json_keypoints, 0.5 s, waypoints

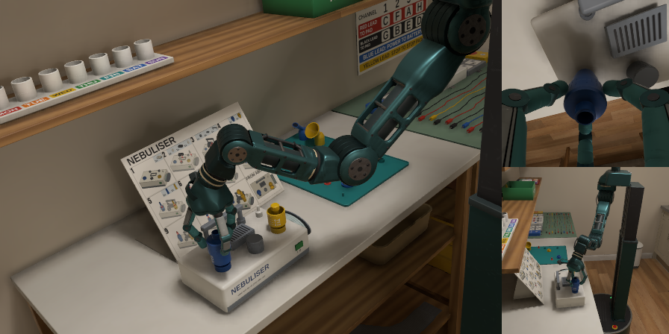R 255 522 150, 0 0 -100, -60 -80 0, 50, tips 0 -33 153, 29 17 152, -29 17 152. Base. Camera -642 886 827, 78 -41 -47, -52 -84 -13
{"arm": {"points": [254.9, 522.5, 269.8, 275.3, 550.3, 149.8, 233.7, 494.5, 149.9], "thumb": [0.0, -33.0, 152.6], "index": [28.7, 16.6, 152.1], "middle": [-28.7, 16.6, 152.4]}, "base": [0.0, 0.0, 0.000]}

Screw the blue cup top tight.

{"arm": {"points": [254.7, 522.8, 270.3, 274.1, 539.1, 150.2, 234.7, 505.7, 150.4], "thumb": [0.0, -24.9, 150.6], "index": [19.1, 11.2, 149.6], "middle": [-18.8, 11.0, 149.8]}}
